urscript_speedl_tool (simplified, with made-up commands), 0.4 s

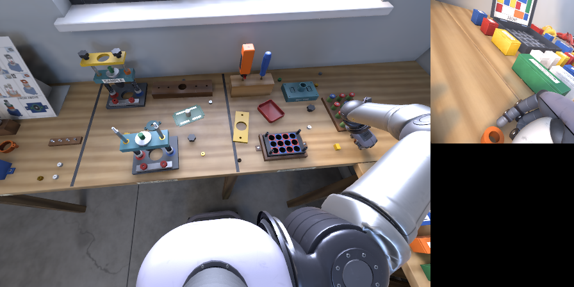R 578 602 317, 33 91 24, 58 0 -81, 25, tips 13 14 105, 13 65 105, 5 36 63, -8 34 56. Base. Head -6 63. Camera 615, 0 89 45, 100 0 0

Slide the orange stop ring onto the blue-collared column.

speedl(in_tool([0.000, 0.000, 0.000, 0.00, 0.00, 0.00]), a=5)
rq_move(214)
set_thumb([0.001, 0.015, 0.000])
set_index([0.000, -0.016, 0.000])
set_middle([0.000, 0.000, 0.000])
set_ring([0.000, 0.000, 0.000])
set_base([0.000, 0.000, 0.000])
set_head([0.00, 0.00])
